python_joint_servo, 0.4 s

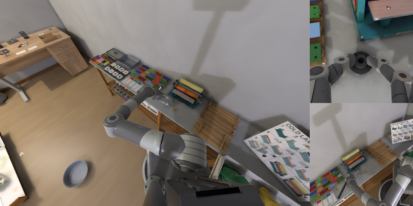R joints -70 97 -68 101 59 38 127, 653 4 29, 37 -60 -71, -85 -52 0, 19, tips 0 -23 175, 30 119 162, 0 19 176, -30 120 161. Torso joints 847. Base. Camera 10 151 897, 54 -5 -84, -8 -100 0
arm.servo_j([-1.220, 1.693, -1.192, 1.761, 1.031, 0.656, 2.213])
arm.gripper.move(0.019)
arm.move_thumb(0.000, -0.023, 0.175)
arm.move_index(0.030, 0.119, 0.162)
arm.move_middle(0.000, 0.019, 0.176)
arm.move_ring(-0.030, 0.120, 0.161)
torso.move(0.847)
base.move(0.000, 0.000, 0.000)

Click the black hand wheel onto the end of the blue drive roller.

arm.servo_j([-1.222, 1.646, -1.198, 1.796, 1.012, 0.654, 2.157])
arm.gripper.move(0.004)
arm.move_thumb(0.000, -0.014, 0.172)
arm.move_index(0.030, 0.109, 0.170)
arm.move_middle(0.000, 0.010, 0.173)
arm.move_ring(-0.030, 0.108, 0.170)
